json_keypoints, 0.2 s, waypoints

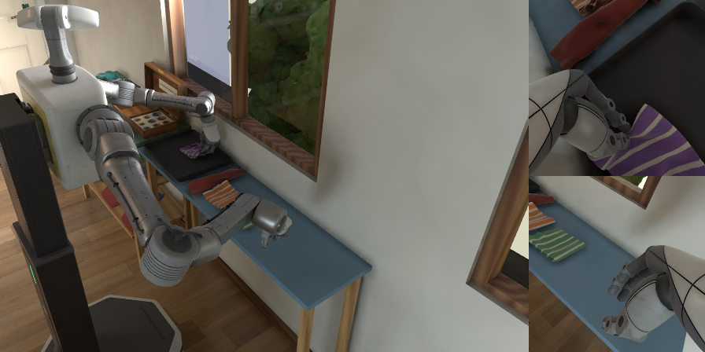R 437 -455 142, -8 25 -97, 95 31 0, 30, tips 15 27 134, 26 74 136, 7 74 135, -11 43 71. L 651 271 41, -1 45 -89, 0 89 45, 0, tips 16 -36 134, 25 -50 134, 7 -51 135, -11 -46 60. Base. Camera -286 -1313 1137, 52 64 -56, 79 -62 3
{"right": {"points": [446.4, -484.5, 257.8, 412.9, -462.4, 141.9, 460.6, -446.8, 142.0], "thumb": [14.7, 27.4, 134.4], "index": [26.0, 73.9, 135.8], "middle": [7.1, 73.8, 135.2], "ring": [-10.6, 43.1, 71.1]}, "left": {"points": [652.2, 216.4, 148.3, 651.4, 279.8, 45.9, 651.4, 262.0, 36.8], "thumb": [16.2, -36.2, 134.2], "index": [25.1, -50.3, 134.4], "middle": [7.1, -50.5, 135.0], "ring": [-10.7, -46.3, 60.0]}, "base": [0.0, 0.0, 0.000]}

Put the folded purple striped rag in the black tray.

{"right": {"points": [446.4, -484.5, 257.8, 412.9, -462.3, 142.0, 460.6, -446.7, 142.1], "thumb": [15.2, 27.5, 134.4], "middle": [6.4, 74.4, 135.9], "ring": [-10.6, 43.1, 71.2]}, "left": {"points": [652.4, 202.6, 138.5, 652.4, 267.1, 36.8, 652.5, 249.4, 27.6], "thumb": [17.3, -49.2, 130.2], "index": [23.6, -45.7, 132.9], "middle": [6.2, -45.3, 132.0], "ring": [-10.6, -45.4, 60.6]}}
